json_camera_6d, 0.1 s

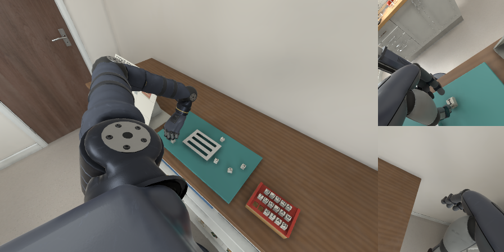R 476 140 117, 0 68 73, 86 -38 35, 96, tips 15 -12 123, 21 106 124, 4 106 125, -13 107 122, -28 104 102. L -80 49 767, 0 68 73, 66 -55 51, 10, tips 15 -29 124, 15 -65 125, 6 -43 74, -10 -41 66, -22 -39 60. Base. Head 59 47. Camera 652, 0 -68 -73
{"right": {"position": [0.476, 0.140, 0.117], "rotation": [-0.518, -0.627, 0.582, 0.855, -0.379, 0.353], "gripper": 0.096, "thumb": [0.015, -0.012, 0.123], "index": [0.021, 0.106, 0.124], "middle": [0.004, 0.106, 0.125], "ring": [-0.013, 0.107, 0.122], "little": [-0.028, 0.104, 0.102]}, "left": {"position": [-0.080, 0.049, 0.767], "rotation": [-0.752, -0.481, 0.451, 0.659, -0.553, 0.510], "gripper": 0.010, "thumb": [0.015, -0.029, 0.124], "index": [0.015, -0.065, 0.125], "middle": [0.006, -0.043, 0.074], "ring": [-0.010, -0.041, 0.066], "little": [-0.022, -0.039, 0.060]}, "base": [0.000, 0.000, 0.000], "head": [1.025, 0.823]}

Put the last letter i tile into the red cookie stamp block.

{"right": {"position": [0.476, 0.140, 0.116], "rotation": [-0.518, -0.627, 0.582, 0.855, -0.380, 0.352], "gripper": 0.096, "thumb": [0.015, -0.012, 0.123], "index": [0.021, 0.106, 0.124], "middle": [0.004, 0.106, 0.125], "ring": [-0.013, 0.107, 0.122], "little": [-0.028, 0.104, 0.102]}, "left": {"position": [-0.081, 0.050, 0.770], "rotation": [-0.750, -0.485, 0.450, 0.661, -0.554, 0.506], "gripper": 0.010, "thumb": [0.015, -0.028, 0.124], "index": [0.015, -0.064, 0.125], "middle": [0.006, -0.043, 0.074], "ring": [-0.010, -0.041, 0.066], "little": [-0.021, -0.039, 0.059]}, "base": [0.000, 0.000, 0.000], "head": [1.024, 0.823]}
